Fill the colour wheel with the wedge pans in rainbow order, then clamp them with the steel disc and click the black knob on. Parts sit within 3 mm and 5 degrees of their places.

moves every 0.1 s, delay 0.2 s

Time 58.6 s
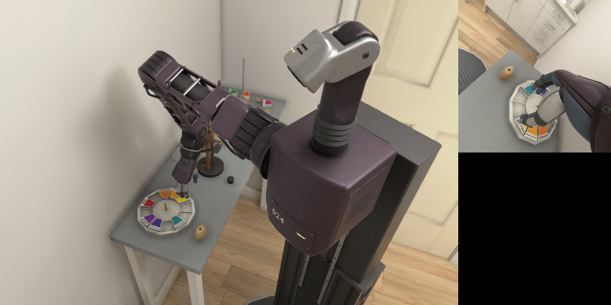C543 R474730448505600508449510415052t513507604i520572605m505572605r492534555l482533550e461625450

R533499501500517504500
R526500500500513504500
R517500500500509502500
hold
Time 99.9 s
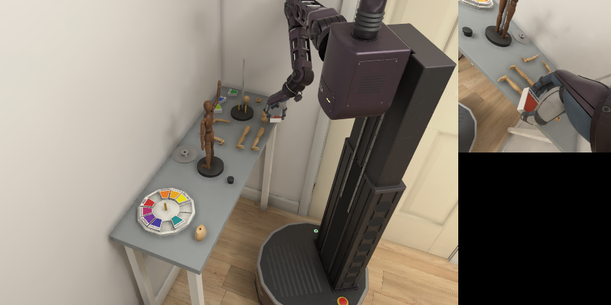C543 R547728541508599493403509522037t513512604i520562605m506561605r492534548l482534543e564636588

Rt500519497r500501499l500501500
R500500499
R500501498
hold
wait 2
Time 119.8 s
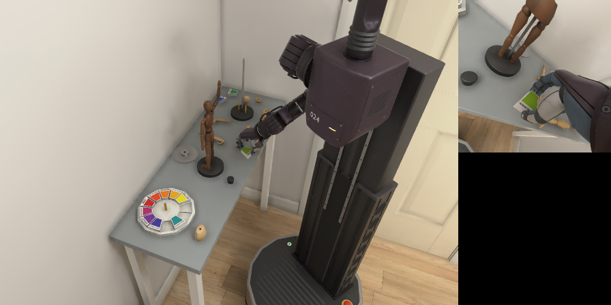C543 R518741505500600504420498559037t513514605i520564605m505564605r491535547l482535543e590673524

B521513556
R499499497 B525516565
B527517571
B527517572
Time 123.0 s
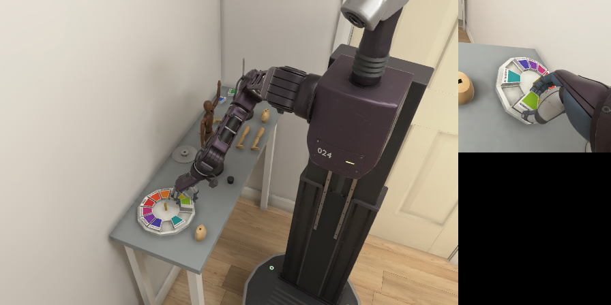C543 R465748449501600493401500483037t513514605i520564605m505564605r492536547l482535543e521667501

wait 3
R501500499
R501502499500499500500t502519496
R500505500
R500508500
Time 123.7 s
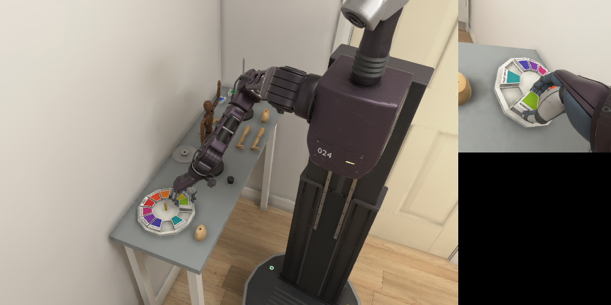C543 R464748449501600493402500482037t513514605i520564605m505564605r492536547l482535543e521667501

R500510499501499500500
R500510498
R500507499
R500504499
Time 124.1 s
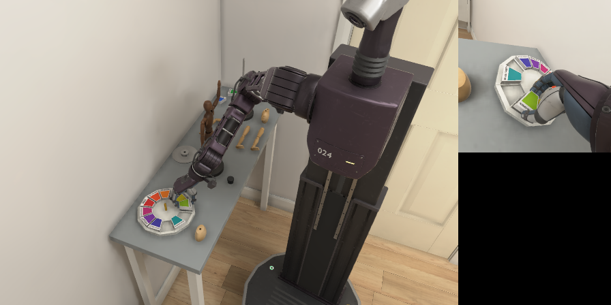C543 R464751449502600493402500480037t513514605i520564605m505564605r492536547l482535543e521669500

hold
hold
hold
hold
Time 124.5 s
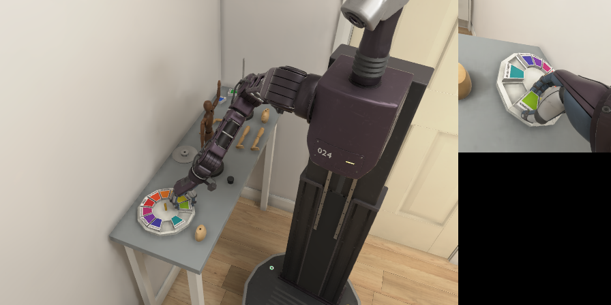C543 R464753449502600493402500480037t513514605i520564605m505564605r492536547l482535543e521670499

hold
R501500500
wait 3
Rt501510498i500495499m500495499
Rt500501500i500500501m500499500
R500499499t500498500i500502500m500502500
Rt500496500i500504500m500504500
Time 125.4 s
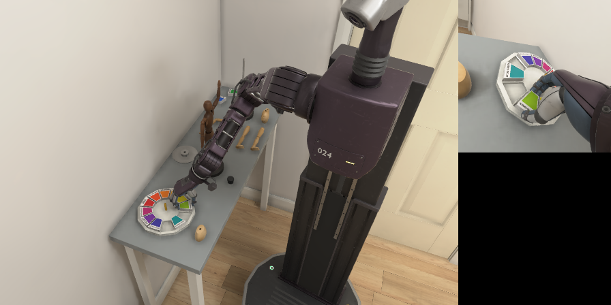C543 R464753449502600493402500480038t513514605i520564605m505564605r492536547l482535543e521670499

Rt500495500i500506500m500506500r500500501l500500501
Ri500505500r500500503l501498502
Ri500502500r500498505l500498504
Rr500499503l500499503
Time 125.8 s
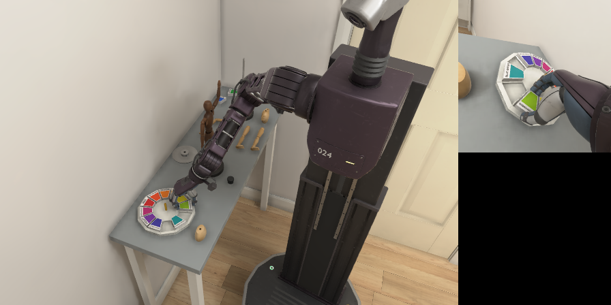C543 R464753449502600493402500480047t513509605i520569606m505569605r492536548l482535543e521670499

Rt499500500r500497504l500500502
Rr500499503l501500504
R501496499t500501500
R502491499500501501500l501499502
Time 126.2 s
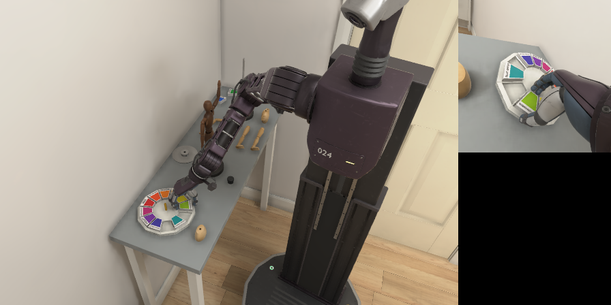C543 R464753449502600493402500480050t513508605i520570606m505570605r492534553l482533547e521670499

R505485498501502501500r500500501l500500501
R510481497502503502500r500500501e507493507
R517480497503504502500t500498500i500502500m500502500e513494507
R525482496503505502500
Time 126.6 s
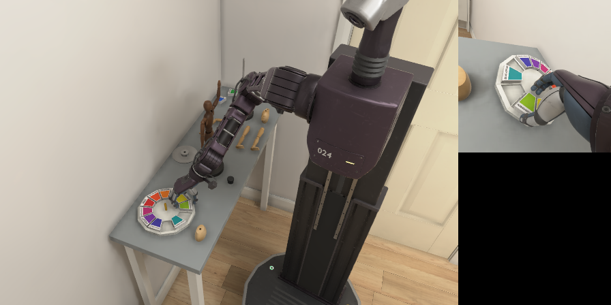C543 R465749449501600494402499482049t513508605i520570606m505570605r492533555l482533550e523668501

R533486496504505501500
R539489495504504500500
R541493495504504500500t500499500
R542495496503504500500
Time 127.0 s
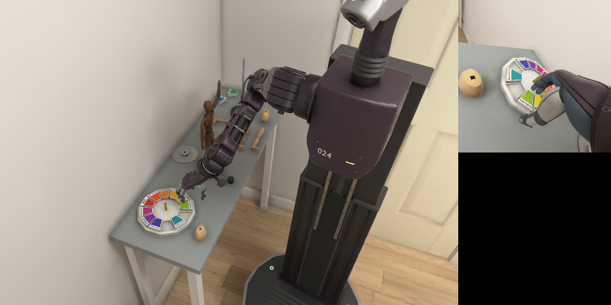C543 R475743449498600499401498488053t513507605i520572606m505572605r492534555l482533550e533668503

R542497497503503500500e536500497
R539497498503503499500
R533498498
R526499499502502499500
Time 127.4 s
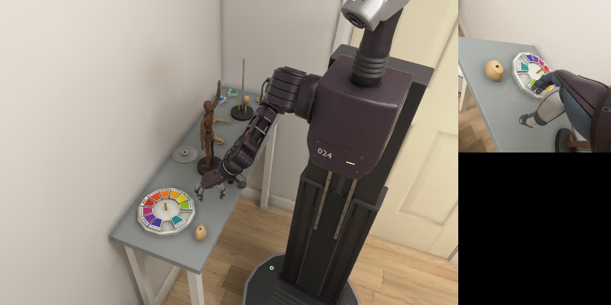C543 R491741448498600503400498492053t513506605i520572606m505572605r492534555l482533550e548668502

R517499499
R508500499
R502500499
hold
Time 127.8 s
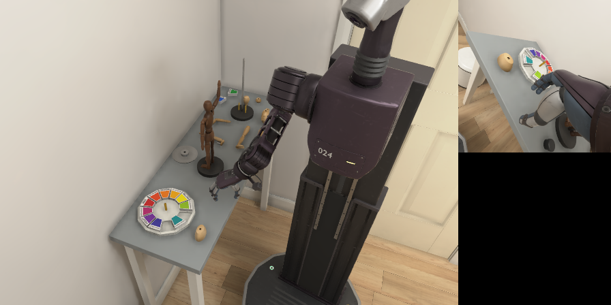C543 R500740448499600505400499495053t513506605i520572606m505572605r492534555l482533550e555668501

hold
B499500499
B497498493
B491495481
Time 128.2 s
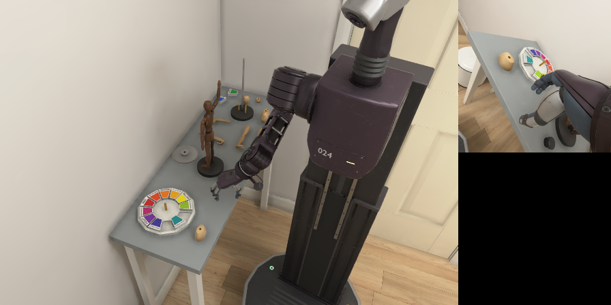C543 R500740448499600505400499495053t513506605i520572606m505572605r492534555l482533550e555667501

B484490467
B476487453
B471484442
B466483433
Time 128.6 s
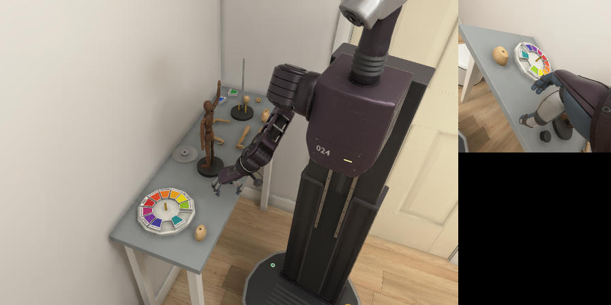C543 R501740458499600505400499501053t513506605i520572606m505572605r492534555l482533550e561667510

B463481427
B460480422
B460479420
B460480421
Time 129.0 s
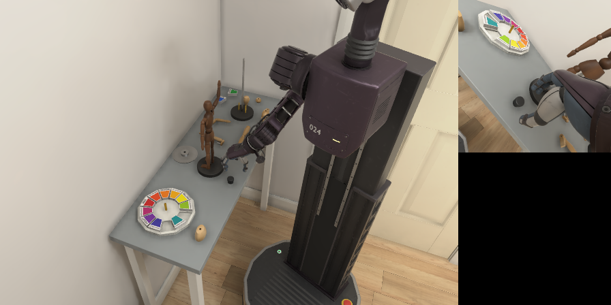C543 R510740489500600505402499520053t513506605i520572606m505572605r492534555l482533550e579667529

B463481425
B465482432
B471485442
B476487452
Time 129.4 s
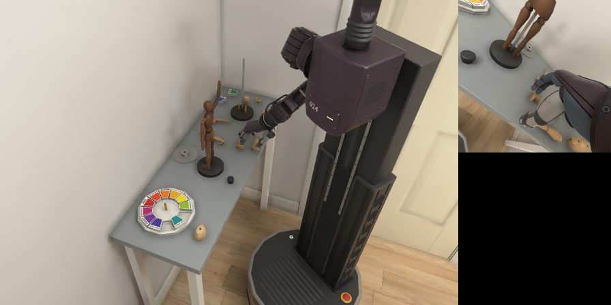C543 R527740522501600505409499541053t513506605i520572606m505572605r492534555l482533550e602667544

B483491464
B489494477
hold
hold
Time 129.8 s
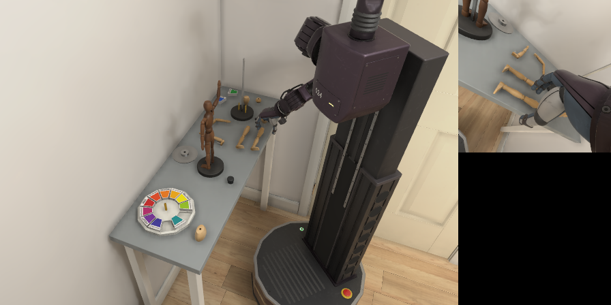C543 R540740538502600505415499553053t513506605i520572606m505572605r492534555l482533550e615668550

hold
hold
R501500500
hold
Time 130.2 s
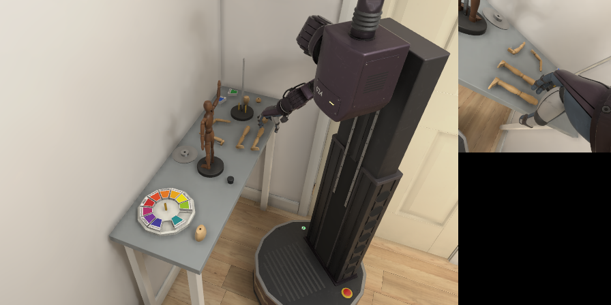C543 R540740538502600505415499553053t513506605i520572606m505572605r492534555l482533550e615668550

hold
hold
R500498505500499500500
R501497514499498500500
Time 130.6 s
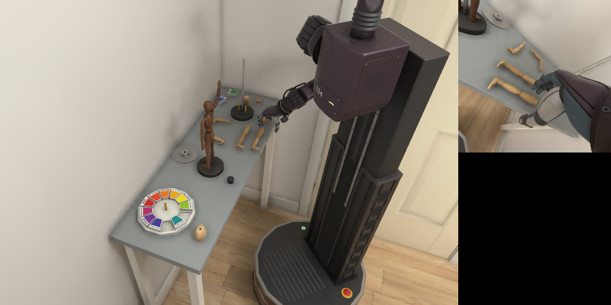C543 R541740539502600505415499553053t513506605i520572606m505572605r492534555l482533550e616667550

R502496525498497500500e508485503
R501496532497496500500e518492485
R502494540498495501500e521497475
R502493545498494501500e514498483
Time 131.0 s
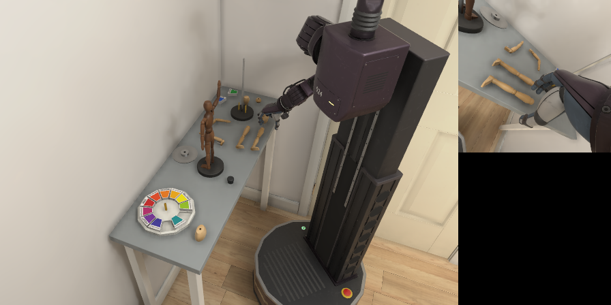C543 R541739545502600503414501551053t513506605i520572606m505572605r492534555l482533550e618663550

R500494552499493501500e504497497
R497495555499492501500e495497509
R495497557499492500500e488496519
R492498556500493500500e482496526
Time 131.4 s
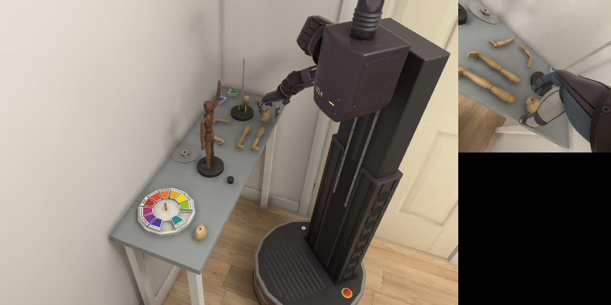C543 R542737563501600500410501543053t513506605i520572606m505572605r492534555l482533550e621662548

R486500555502494500500e475495532
R480502553503494500500e469496534
R474505550505495499500e465506527
R469508547507496499500e463520517
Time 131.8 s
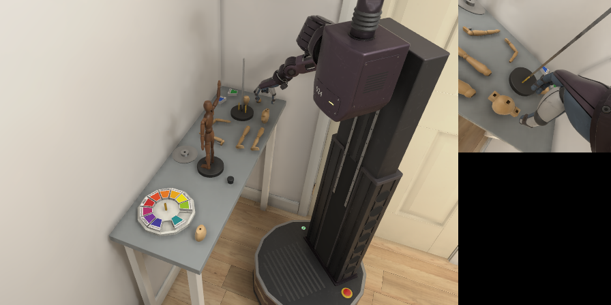C543 R538737586501600500406501535053t513506605i520572606m505572605r492534555l482533550e612660559

R465510543508497499500e460530508
R463510539508497499500e456532504
R462511536508496499500e452525507
R462511532508496499500
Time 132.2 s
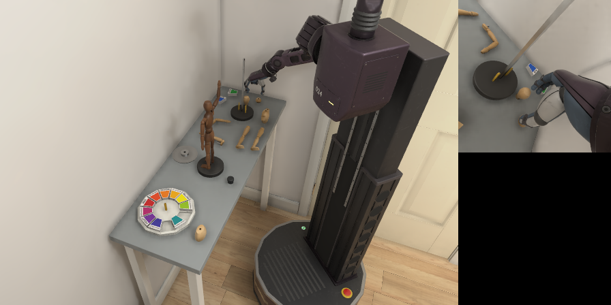C543 R526740604502600508405499530053t513506605i520572606m505572605r492534555l482533550e597669564

R463511529507497498500
R466510525505498498500
R473508520
R480506514501500499500
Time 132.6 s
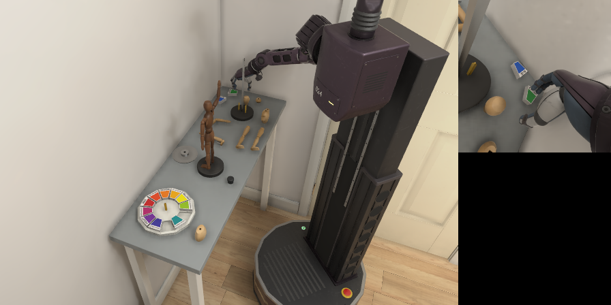C543 R511744617503598517403498525053t513506605i520572606m505572605r492534555l482533550e578673568

R489503507501500499500
hold
hold
hold
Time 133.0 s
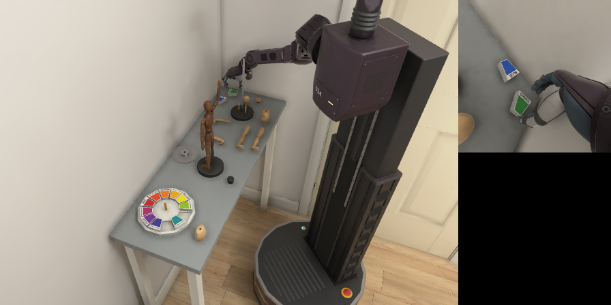C543 R505747623504598519403499524053t513506605i520572606m505572605r492534555l482533550e569674569

hold
R499499498
hold
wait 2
R500500497
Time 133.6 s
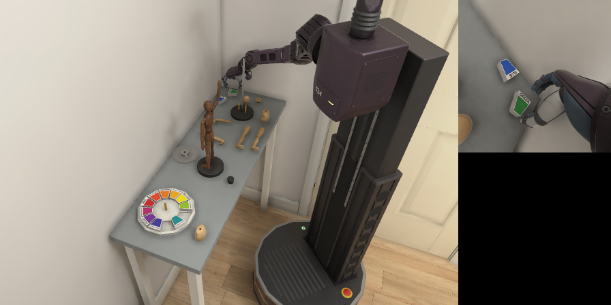C543 R504747623504598519403499524053t513506605i520572606m505572605r492534555l482533550e569674569

R500503497
R500508498
R500513498
R499516498
R499516498t500504500i500496500m500495500
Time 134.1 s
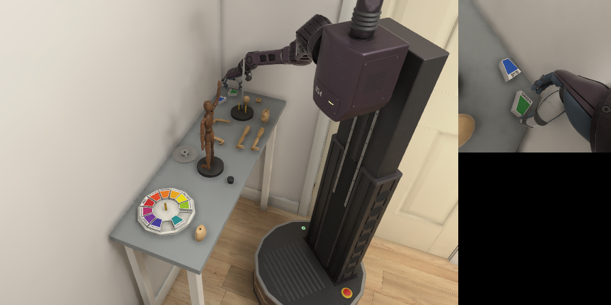C543 R505750623504598519403499524053t513506605i520572606m505572605r492534555l482533550e567675568

R500511498500501500500
R500506498t500504500i500496500m500495500
Rt500504500i500496500m500495500
R500500499t500504500i500495500m500495500
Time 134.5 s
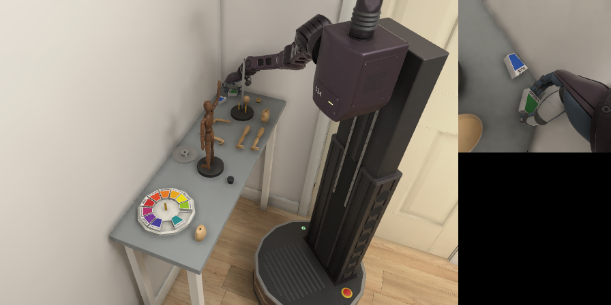C543 R504755622504598519403499525046t513510605i520568606m505568605r492534555l482533550e563678566

Rt500504500i500495500m500495500
R500497498t500500499i500494500m500499500
R503485495502498500500t500499500i500494500
R508473491503495500500t500507499i500497499m500497499
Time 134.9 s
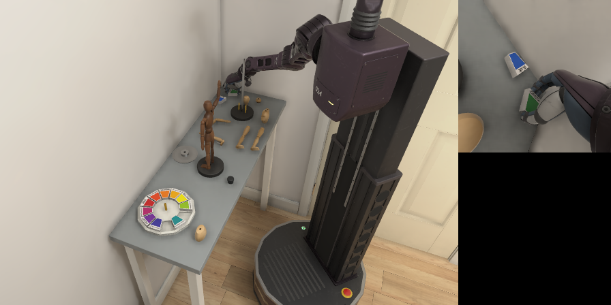C543 R504755622504598519403499525040t513511605i520564606m505564606r492534555l482533550e562678566

R518465482503492501500t501516498i499496499m500493498r500500498l500500498
R528465474503490502500t502522496i499493498m500491497
R539472466502487502500t502519497r500500497l501500498
R545480461501485502500t501519496i499490498m500490497l501500498e561491482
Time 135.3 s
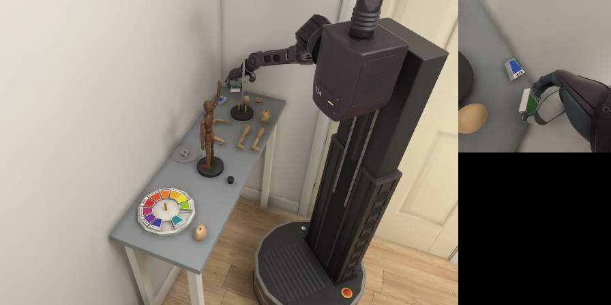C543 R510744617501597523401497516037t513513604i520563605m505563605r492534554l482533549e580672569

R547486458499481501500r500500498e554502470
R545489455497477501500r500500498l500500498e547511462
R539490450495472500500e535513463
R532492446493468499500r500500498l500500498e524513468
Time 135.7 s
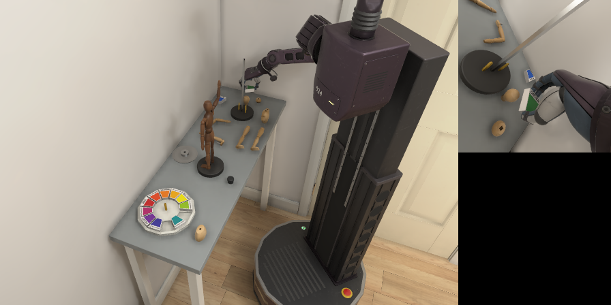C543 R528737603494597522400496493037t513513604i520562605m506563605r492533551l483533547e602670560

R521493442492464497500e513506482
R510495439491461495500r500500498l500501498e503504493
R500494436492458492500e494499506
R492493436494457490500e486492520
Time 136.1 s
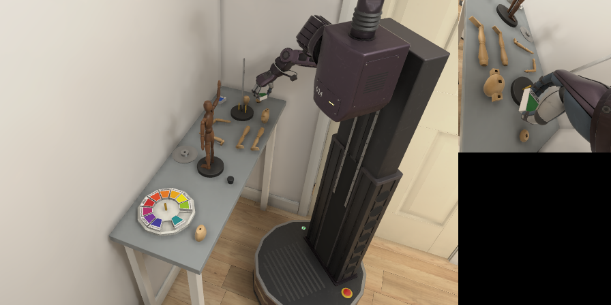C543 R537734581491599510413497451037t513513604i520562605m506563605r492533549l482533545e610673551

R486491437498457489500e479487530
R483489436501456490500r500501499l500501499e470482539
R483487436505456492500e463481540
R486486438507458494500e456484537
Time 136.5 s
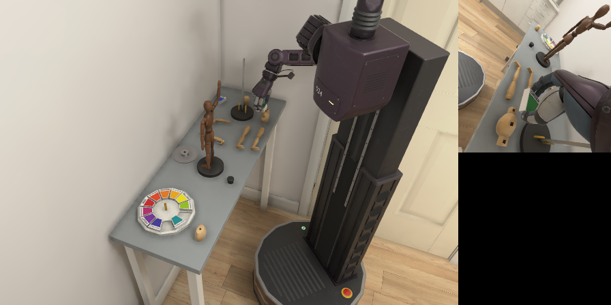C543 R534731558501600505452504412037t513513604i520562605m506563605r492533548l482534544e603669560

R489487443509461498500e452483534
R492487447510463502500r499501499e452487527
R497488454510467506500
R500488460509471509500e467494511
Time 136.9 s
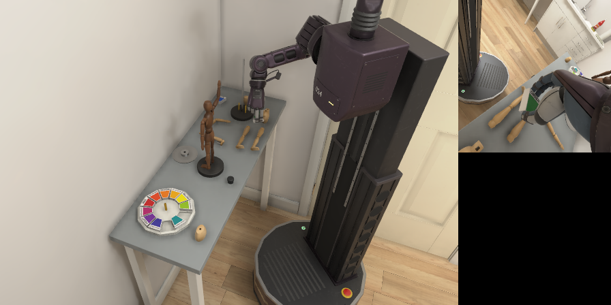C543 R530726537499598517503517402037t513513604i520562605m506563605r492534547l482535543e586662573

R504491470506478510500e477489510
R505493479504484509500e486490507
R504497488501491506500
hold
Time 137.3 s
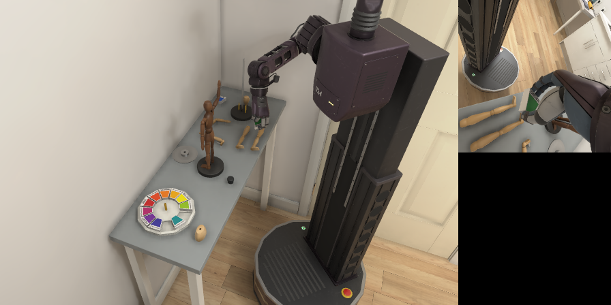C543 R530722525481595524530529409037t513513604i520562605m506563605r491535547l482535543e577659577

hold
hold
hold
hold
hold
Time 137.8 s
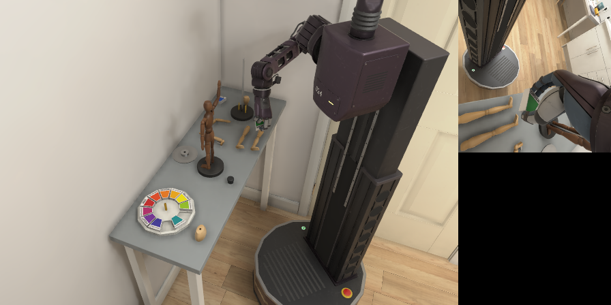C543 R531722524478595523532530410037t513513604i520562605m506563605r491535547l482535543e577659577

R499501500
hold
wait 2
B501501501
B506504507
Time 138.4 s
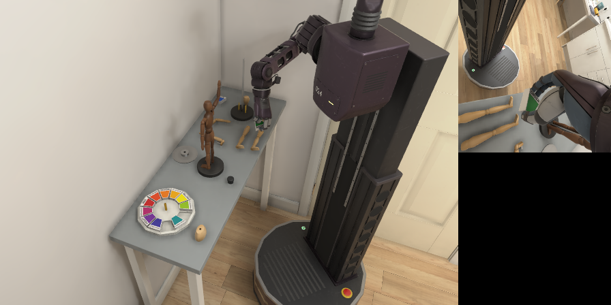C543 R530722524478595523532530410037t513513604i520562605m506563605r491535547l482535543e577659577

R500499498501500500500 B515511519
B527519533
R497500495 B537527547
B544533556
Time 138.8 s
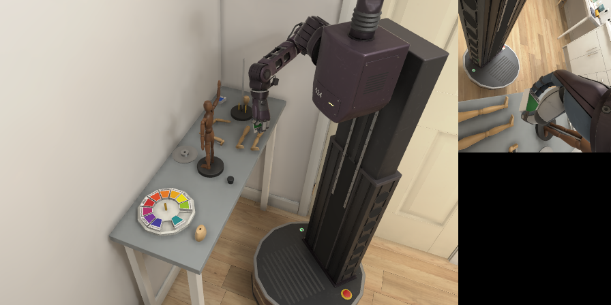C543 R525722516476595522536530412037t513513604i520562605m506563605r491535547l482535543e568659570

B550538564
B552540567
B552540567
B549538564
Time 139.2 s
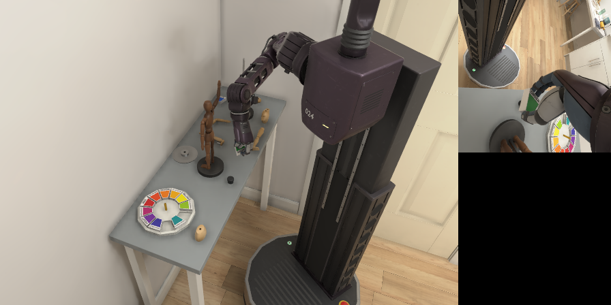C543 R508722480473595519551530420037t513513604i520562605m506563605r491535547l482535543e541659542

B545534558
B538529549
B528521535
B517513522
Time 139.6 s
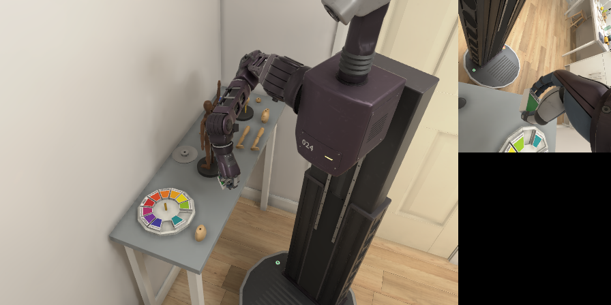C543 R497722444471595514564530429037t513513604i520562605m506563605r491535547l482535543e520659511

hold
hold
hold
hold
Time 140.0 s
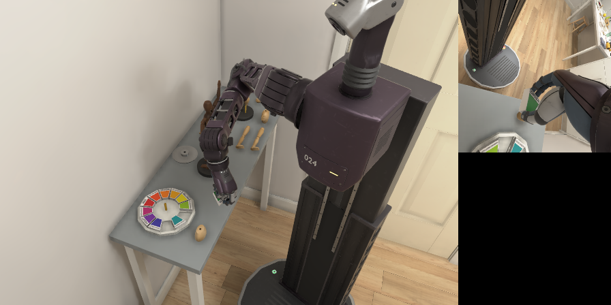C543 R496722436470595513567530432037t513513604i520562605m506563605r491535547l482535543e516659504

Rt502519496r500501500
hold
hold
hold
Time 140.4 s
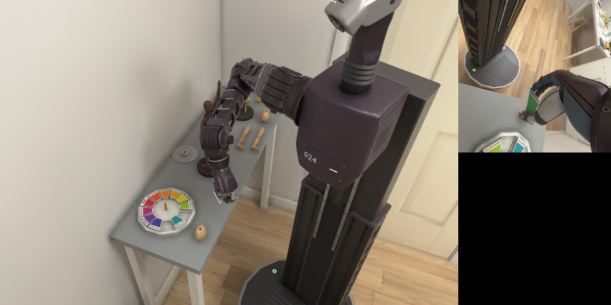C543 R496722436470595513567530432037t513513604i520562605m506563605r491536547l482535543e516659504

R496497501500497498500
R491495502500493495500
R484493503500488491500
R479493503500485489500
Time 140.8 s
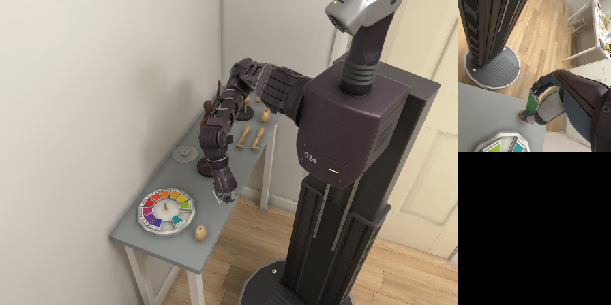C543 R495721437472595511570528434037t513513604i520562605m506563605r491536547l482535543e513657504

R473494502500483488500
R470497500501483487500e449479482
R468503498501484486500e442475474
R468508498501485487500e441471467
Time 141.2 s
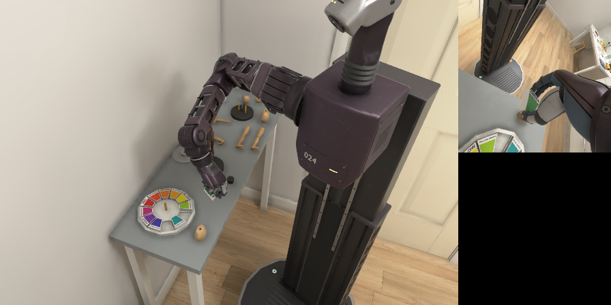C543 R486720438485599507586516451037t513513604i520562605m506563605r491536547l482535543e498651499

R469513499500488489500e458487470
R470515501499491491500e478510476
R474519502497493491500e492530480
R477522502495493491500e490527477
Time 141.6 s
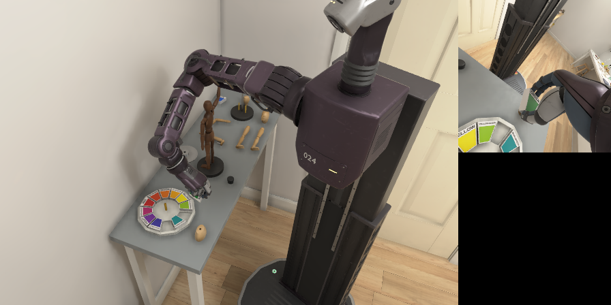C543 R474724438500600506594502466037t513513604i520562605m506563605r491536547l482535543e481646488

R478525502494495492500e486518474
R479527502494497495500e485511474
R484528503494499499500e491512481
R490528504493501503500e499513490
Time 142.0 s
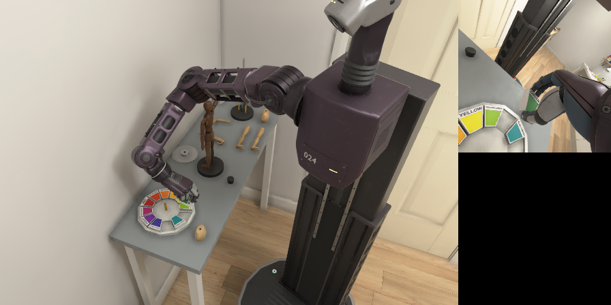C543 R466733439511599499596489473037t513513604i520562605m506563605r491536547l482535543e477654479

R497526505492503507500e505509501
R503524505492506510500
R505520503493507511500
R505515502494506510500
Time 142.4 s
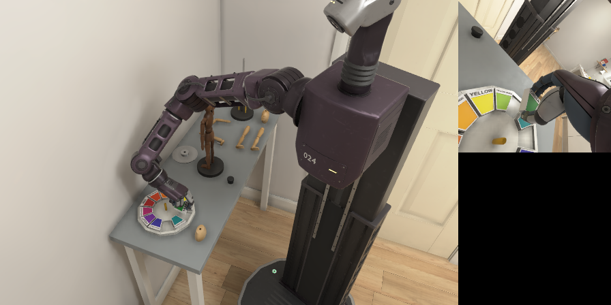C543 R463744440504599488595493471037t513513604i520562605m506563605r491536547l482535543e477658478

R504510501496504507500
R502504500498502504500
Rt500519496i500491498
hold
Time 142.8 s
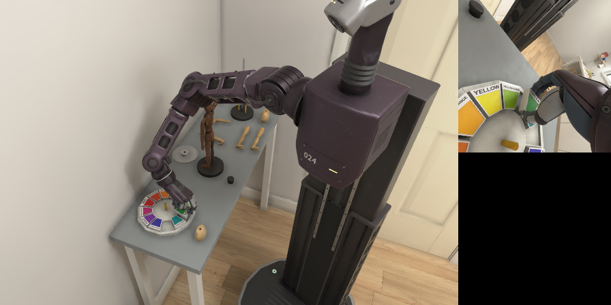C543 R464748441494598483594500465037t513513604i520562605m506563605r491536547l482535543e479657481

hold
hold
hold
R502499500
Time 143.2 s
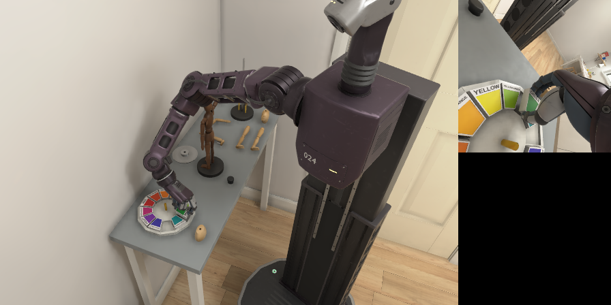C543 R464748441493598483594500465037t512513604i521562605m506563605r491536547l482535543e479657481

hold
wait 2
R501499500498500500500t502519497m499490498
R501499500496500500500
R501500500493500501500
